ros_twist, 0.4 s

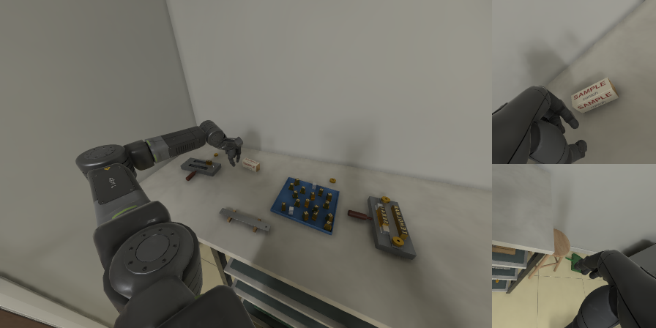R 319 -387 242, 0 0 -100, 100 0 0, 96, tips 15 -12 123, 21 106 124, 4 106 125, -13 107 122, -28 104 102. L 378 639 76, 2 2 -100, -88 -47 -3, 8, tips 15 -30 124, 15 -64 125, 6 -43 74, -10 -40 66, -22 -39 59. Base. Head 56 32. Camera 82 75 502, 43 70 -57, 82 -57 -7

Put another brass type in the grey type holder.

right_twist: {linear: {x: 0.001, y: 0.000, z: 0.000}, angular: {x: 0.00, y: 0.00, z: 0.00}}
right_gripper: {position: 0.096}
right_thumb: {thumb_x: 0.000, thumb_y: 0.000, thumb_z: 0.000}
right_index: {index_x: 0.000, index_y: 0.000, index_z: 0.000}
right_middle: {middle_x: 0.000, middle_y: 0.000, middle_z: 0.000}
right_ring: {ring_x: 0.000, ring_y: 0.000, ring_z: 0.000}
right_little: {little_x: 0.000, little_y: 0.000, little_z: 0.000}
left_twist: {linear: {x: 0.125, y: -0.217, z: -0.001}, angular: {x: -0.02, y: 0.02, z: -0.11}}
left_gripper: {position: 0.009}
left_thumb: {thumb_x: 0.000, thumb_y: 0.000, thumb_z: 0.000}
left_index: {index_x: 0.000, index_y: 0.000, index_z: 0.000}
left_middle: {middle_x: 0.000, middle_y: 0.000, middle_z: 0.000}
left_ring: {ring_x: 0.000, ring_y: 0.000, ring_z: 0.000}
left_little: {little_x: 0.000, little_y: 0.000, little_z: 0.000}
cmd_vel: {linear: {x: 0.000, y: 0.000}, angular: {z: 0.000}}
head: {pan: 0.00, tilt: 0.00}
